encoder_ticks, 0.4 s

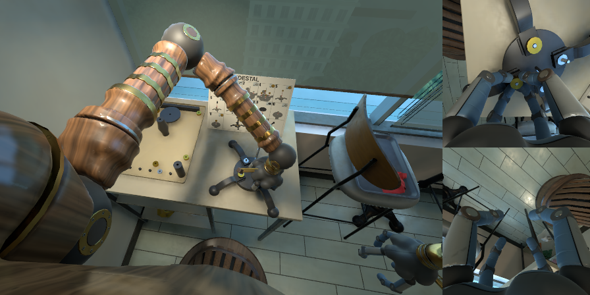R joints 107 89 -128 135 60 -65 -55, 304 -500 933, 0 0 -100, 0 100 0, 80, tips 0 -50 179, 50 0 179, 0 50 179, -50 0 179. L joints 8 91 -126 116 70 -66 0, 470 -36 925, 11 11 -99, 41 90 15, 22, tips 0 21 179, 19 -4 178, -4 -21 178, -21 3 179. Torso joints 471. Base. Camera 102 18 1702, 52 17 -84, 31 -95 0
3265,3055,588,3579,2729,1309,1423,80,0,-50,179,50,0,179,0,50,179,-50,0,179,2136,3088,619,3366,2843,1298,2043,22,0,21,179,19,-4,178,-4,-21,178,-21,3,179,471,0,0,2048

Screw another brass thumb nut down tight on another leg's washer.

3265,3055,588,3579,2729,1310,1422,79,0,-50,179,50,0,179,0,50,179,-50,0,179,2134,3089,619,3365,2844,1298,2036,28,0,24,179,22,-4,178,-4,-24,177,-24,3,178,471,0,0,2048
